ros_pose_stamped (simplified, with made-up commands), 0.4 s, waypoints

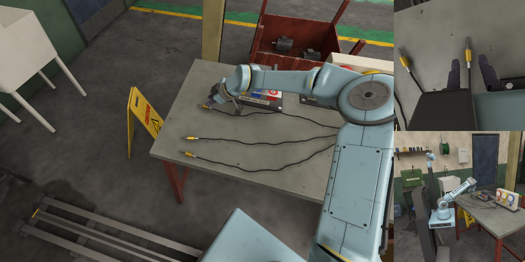R 425 518 57, -24 57 -79, 92 39 0, 32. Base. Camera -5 229 617, 43 35 -83, 63 -77 0
pose: {position: {x: 0.4251, y: 0.5176, z: 0.0573}, orientation: {x: -0.524, y: -0.787, z: -0.179, w: 0.272}}
gripper: {position: 0.0325}
base: {forward: 0.0000, left: 0.0000, turn_left: 0.000}

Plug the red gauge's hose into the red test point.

pose: {position: {x: 0.4285, y: 0.5253, z: 0.0148}, orientation: {x: -0.556, y: -0.765, z: -0.187, w: 0.266}}
base: {forward: 0.0001, left: -0.0002, turn_left: 0.000}
